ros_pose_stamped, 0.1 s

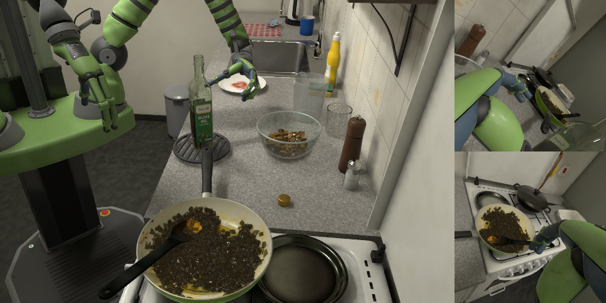R 521 12 280, 0 0 -100, 100 0 0, 118, tips 15 -28 141, 23 110 144, 6 110 144. L 438 433 184, 22 -94 -28, -97 -22 -1, 118, tips 15 27 141, 23 -110 144, 6 -110 144. Camera 1277 -223 667, -66 51 -55, 62 78 0
right_pose: {position: {x: 0.5211, y: 0.0125, z: 0.2795}, orientation: {x: 0.707, y: 0.707, z: -0.001, w: 0.000}}
right_gripper: {position: 0.1181}
right_thumb: {thumb_x: 0.0151, thumb_y: -0.0277, thumb_z: 0.1408}
right_index: {index_x: 0.0232, index_y: 0.1102, index_z: 0.1438}
right_middle: {middle_x: 0.0062, middle_y: 0.1104, middle_z: 0.1438}
left_pose: {position: {x: 0.4376, y: 0.4333, z: 0.1836}, orientation: {x: 0.623, y: -0.502, z: 0.473, w: 0.370}}
left_gripper: {position: 0.1181}
left_thumb: {thumb_x: 0.0147, thumb_y: 0.0274, thumb_z: 0.1409}
left_index: {index_x: 0.0229, index_y: -0.1103, index_z: 0.1439}
left_middle: {middle_x: 0.0062, middle_y: -0.1104, middle_z: 0.1438}

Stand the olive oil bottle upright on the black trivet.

right_pose: {position: {x: 0.5214, y: 0.0126, z: 0.2794}, orientation: {x: 0.707, y: 0.708, z: -0.001, w: 0.000}}
left_pose: {position: {x: 0.4388, y: 0.4399, z: 0.1887}, orientation: {x: 0.622, y: -0.501, z: 0.474, w: 0.371}}
left_thumb: {thumb_x: 0.0148, thumb_y: 0.0276, thumb_z: 0.1412}
left_index: {index_x: 0.0228, index_y: -0.1105, index_z: 0.1439}
left_middle: {middle_x: 0.0061, middle_y: -0.1101, middle_z: 0.1438}
